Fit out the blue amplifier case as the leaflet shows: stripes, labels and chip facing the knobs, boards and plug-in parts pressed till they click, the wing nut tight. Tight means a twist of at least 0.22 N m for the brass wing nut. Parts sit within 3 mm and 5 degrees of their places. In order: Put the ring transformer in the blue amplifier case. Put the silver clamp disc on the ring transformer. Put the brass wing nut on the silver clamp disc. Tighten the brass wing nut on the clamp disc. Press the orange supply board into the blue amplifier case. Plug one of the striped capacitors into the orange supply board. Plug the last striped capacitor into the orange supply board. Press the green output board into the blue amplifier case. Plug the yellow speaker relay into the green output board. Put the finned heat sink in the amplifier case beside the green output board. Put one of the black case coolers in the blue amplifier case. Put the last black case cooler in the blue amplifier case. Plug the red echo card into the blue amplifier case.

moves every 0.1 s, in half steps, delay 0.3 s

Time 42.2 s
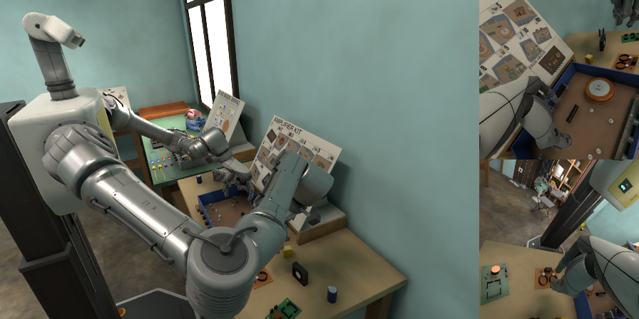C527 R509643391500600501401500512006t516534635i517566635m507547580r489543571e485585322 L484648467484598490402485510044t512490634i517405635m507453580r489457571e413620541

L472500614490472493500t499502500i500502500e400490545
L477500612490470493500t501490498i502513498m500500498r500499498e405488539
L491500613491470491500t499502500i500503500m500500501r500499500
L513500608490468488500t500499500
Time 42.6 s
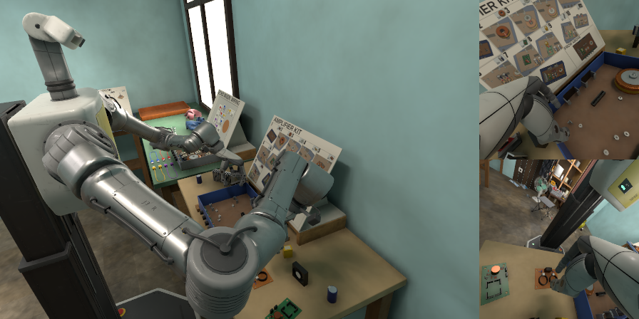C527 R509643391500600501401500512006t516534635i517566635m507547580r489543571e485585322 L479648491493598480401491492025t514478634i516419635m507453580r489457571e392619555

L542500596491466486500t500498500i500502500m500500501r500500501
L567500580494468486500t501483497i502516496m500500497r500500498
L587500562498470486500t500500501i500499500m499500500r500501500
L597500548498470486500t499504501
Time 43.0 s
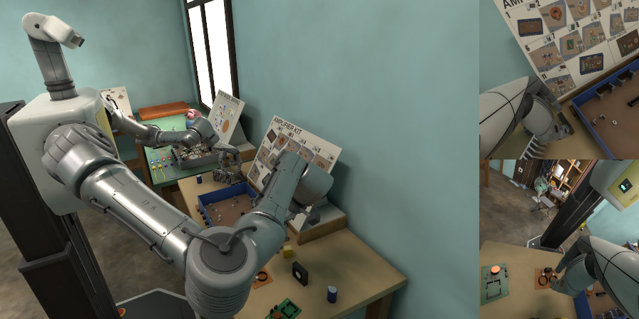C527 R509643391500600500401500512006t516534635i517566635m507547580r489543571e485585322 L479648515504596472405496470021t514476634i516425635m507453580r489456571e375617561

L599500543498470486500e571520463
L594508540498472487500
L579528530499478488500
L555550520500484491500
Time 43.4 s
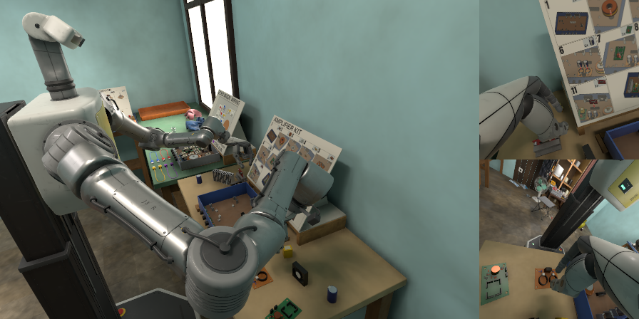C527 R509643391500600500401500512006t516534635i517566635m507547580r489543571e485585322 L497648529520594471413503450015t515472634i517428635m506453580r489457571e381621557

L528568508
L507564499
L497536496501498498500
L497510496
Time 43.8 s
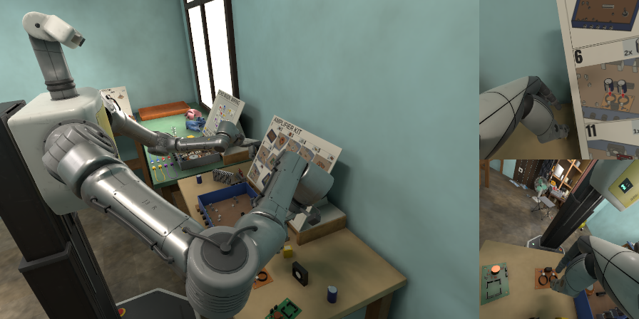C527 R509643391500600500401500512006t516534635i517566635m507547580r489543571e485585322 L514653537530591473423507437020t514475634i517424635m506453580r489457571e392625549

hold
hold
hold
hold
